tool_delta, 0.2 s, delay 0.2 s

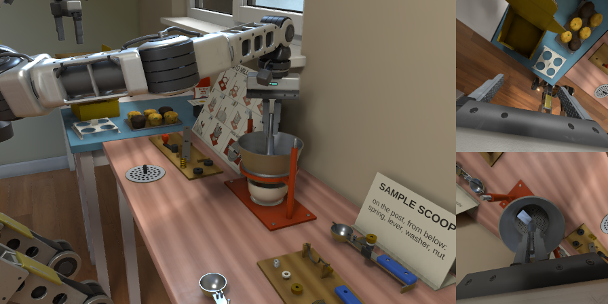R 99 310 861, 0 100 0, -100 0 10, 10. L -525 195 1404, 0 100 0, 74 0 -67, 110. Base. Camera 494, 0 39 92, 100 -1 0

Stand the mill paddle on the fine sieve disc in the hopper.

R500500510500500500490 L500500500 B500500500
